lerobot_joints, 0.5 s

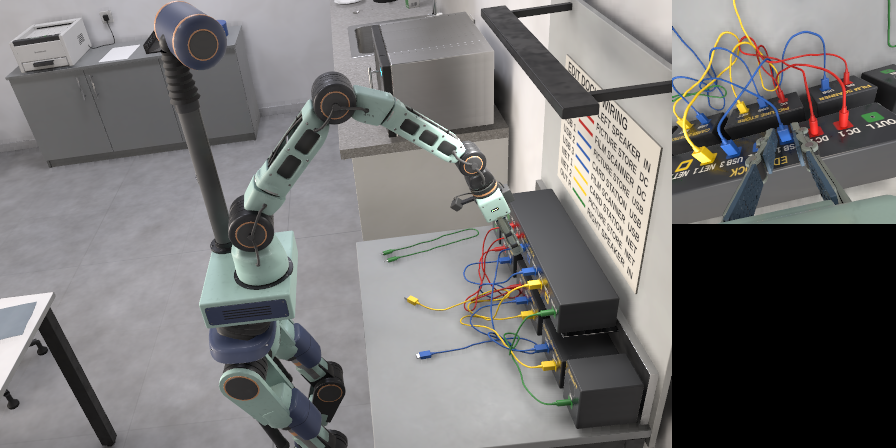R joints -5 35 -1 95 -3 27 7, 662 39 188, 39 0 -92, 0 100 0, 27. Torso joints 397. Base. Camera 313 -1231 1160, -6 83 -55, 99 -2 -13
{"j1.pos": -4.8, "j2.pos": 35.2, "j3.pos": -0.7, "j4.pos": 95.2, "j5.pos": -2.7, "j6.pos": 26.8, "j7.pos": 6.6, "grip.pos": 19, "t1.pos": 396.9, "forward.pos": 0.0, "left.pos": 0.0, "turn_left.pos": 0.0}

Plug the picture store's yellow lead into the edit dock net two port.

{"j1.pos": -3.7, "j2.pos": 27.2, "j3.pos": 0.6, "j4.pos": 102.1, "j5.pos": -2.4, "j6.pos": 27.7, "j7.pos": 4.4, "grip.pos": 19, "t1.pos": 396.9, "forward.pos": 0.2, "left.pos": 0.0, "turn_left.pos": 0.0}
